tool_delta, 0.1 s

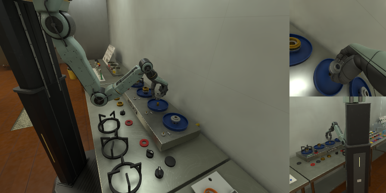R 116 440 831, 0 100 0, 89 0 45, 47, tips 20 21 149, 31 87 150, 8 87 150, -13 51 67. Base. Camera 603, 2 48 88, 100 -4 0

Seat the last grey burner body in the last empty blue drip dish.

R488499508500499501485t502532493i498484497m500485495r500499500
